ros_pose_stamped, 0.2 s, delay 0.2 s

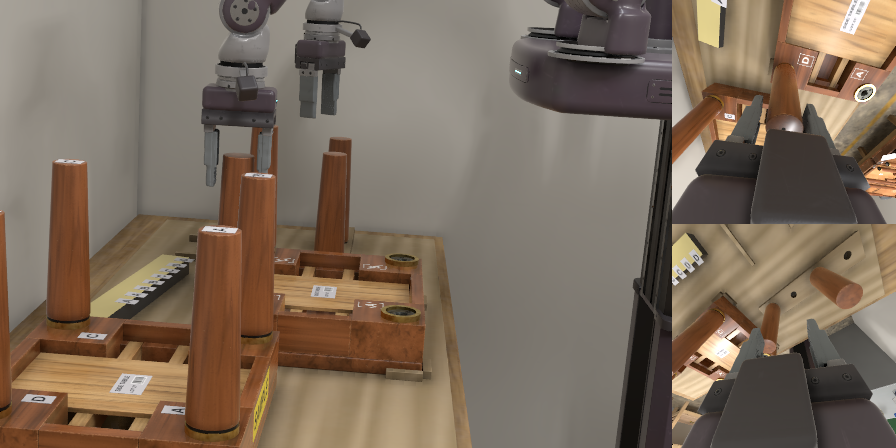R 467 -240 1139, -1 1 -100, -43 -90 -1, 63. L 536 272 1104, 0 0 -100, -100 -4 0, 58. Base. Camera 329 1748 1391, 5 -97 -22, -100 -6 6
right_pose: {position: {x: 0.4671, y: -0.2402, z: 1.1389}, orientation: {x: -0.975, y: 0.223, z: 0.008, w: 0.004}}
right_gripper: {position: 0.0630}
left_pose: {position: {x: 0.5363, y: 0.2722, z: 1.1040}, orientation: {x: 0.723, y: -0.691, z: 0.000, w: 0.002}}
left_gripper: {position: 0.0580}
base: {forward: 0.0000, left: 0.0000, turn_left: 0.000}

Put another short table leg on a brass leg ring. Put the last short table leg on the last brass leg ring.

right_pose: {position: {x: 0.4351, y: -0.3286, z: 1.1195}, orientation: {x: -0.979, y: 0.204, z: 0.001, w: 0.000}}
left_pose: {position: {x: 0.5328, y: 0.2609, z: 1.1596}, orientation: {x: 0.933, y: -0.361, z: -0.002, w: -0.001}}
base: {forward: -0.0001, left: -0.0001, turn_left: 0.000}
